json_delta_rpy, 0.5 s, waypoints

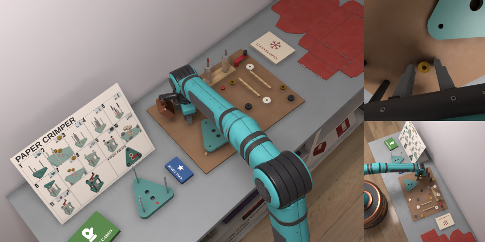R 785 108 29, 0 0 -100, -99 12 0, 37. Camera -152 376 1403, 55 -14 -82, -34 -94 -7

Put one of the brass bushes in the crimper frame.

{"arm": {"position": {"x": -0.2, "y": 0.4, "z": -0.6}, "rotation": {"roll": 0.5, "pitch": 0.0, "yaw": 0.0}, "grip": 0.16}}
